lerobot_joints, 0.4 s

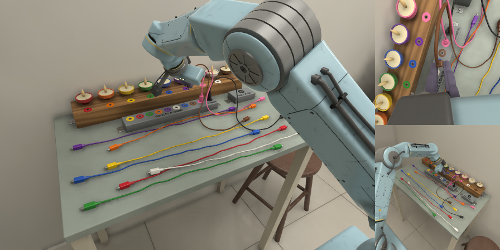R joints -38 46 -36 72 -30 67 63, 693 107 910, 30 -50 -81, -88 -48 -2, 11. Torso joints 374. Base. Camera 91 419 1244, 71 -38 -60, -45 -89 2
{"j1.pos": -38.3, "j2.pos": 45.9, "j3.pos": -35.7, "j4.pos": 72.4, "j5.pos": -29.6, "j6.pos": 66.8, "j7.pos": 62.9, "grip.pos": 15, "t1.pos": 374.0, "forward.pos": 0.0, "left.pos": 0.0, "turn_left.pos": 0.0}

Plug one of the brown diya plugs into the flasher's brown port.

{"j1.pos": -38.1, "j2.pos": 49.1, "j3.pos": -37.1, "j4.pos": 76.1, "j5.pos": -30.2, "j6.pos": 58.3, "j7.pos": 67.3, "grip.pos": 0, "t1.pos": 374.0, "forward.pos": -0.2, "left.pos": 0.0, "turn_left.pos": 0.0}
